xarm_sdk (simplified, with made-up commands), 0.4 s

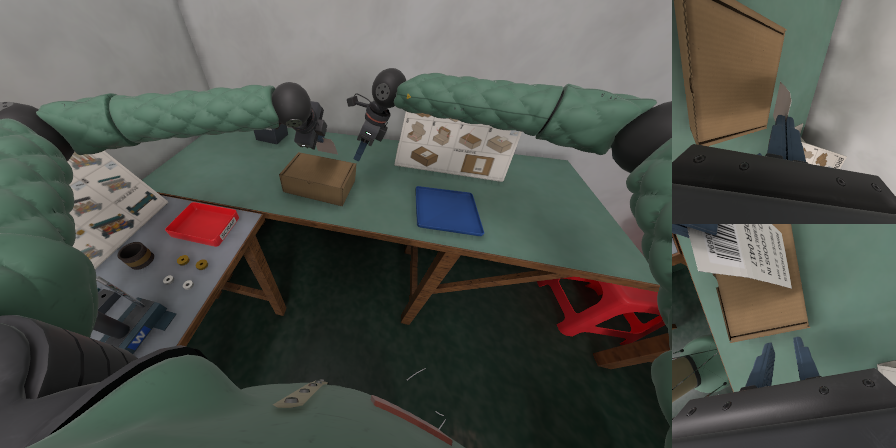R 805 91 149, 3 31 -95, 100 -10 0, 28. L 781 216 202, 70 -8 -71, 70 -9 71, 0. Base. Camera 141 20 546, 65 15 -75, 22 -98 0
right.set_servo_cartesian([804.7, 91.2, 148.9, -180.0, -17.9, 84.3])
right.set_gripper_position(214)
left.set_servo_cartesian([781.4, 215.6, 201.6, 135.1, -0.2, 83.1])
left.set_gripper_position(0)
base.move(0.0, 0.0, 0.0)

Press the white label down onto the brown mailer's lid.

right.set_servo_cartesian([804.9, 99.4, 147.5, -180.0, -17.9, 84.4])
left.set_servo_cartesian([781.6, 215.7, 188.4, 135.1, 0.0, 83.1])
left.set_gripper_position(3)
